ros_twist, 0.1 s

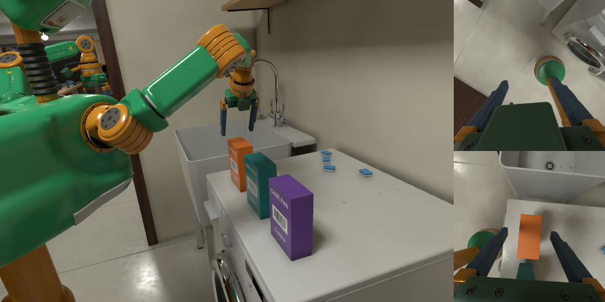R 470 -198 192, 29 30 -91, 71 -71 -1, 80. L 346 252 253, 0 0 -100, 0 -100 0, 80. Camera -249 -573 425, 81 47 -35, 47 -88 -9

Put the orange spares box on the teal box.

right_twist: {linear: {x: 0.000, y: -0.004, z: -0.086}, angular: {x: 0.00, y: 0.00, z: 0.00}}
right_gripper: {position: 0.080}
left_twist: {linear: {x: 0.000, y: 0.000, z: 0.000}, angular: {x: 0.00, y: 0.00, z: 0.00}}
left_gripper: {position: 0.080}
